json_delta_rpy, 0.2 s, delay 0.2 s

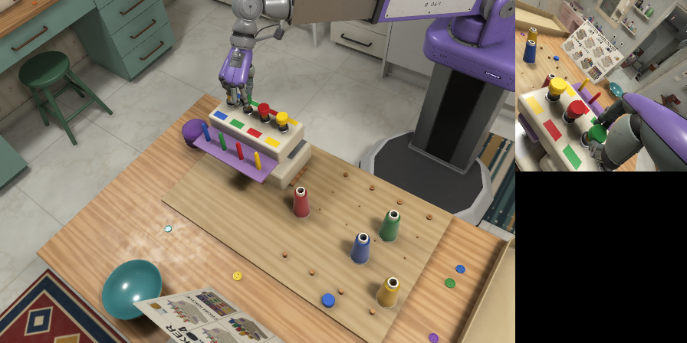R 708 -345 258, 0 0 -100, 95 31 0, 25, tips 14 26 121, 24 65 123, 6 66 122, -8 30 75, -17 31 66. Base. Camera 1230 266 1037, -37 -45 -81, -65 75 -11

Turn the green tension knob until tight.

{"arm": {"position": {"x": 0.2, "y": -0.3, "z": -0.5}, "rotation": {"roll": -0.1, "pitch": 0.2, "yaw": -23.0}, "grip": 0.10, "ring": {"ring_x": 0.1, "ring_y": -0.8, "ring_z": -3.0}, "little": {"little_x": 0.7, "little_y": -0.3, "little_z": -3.6}}}
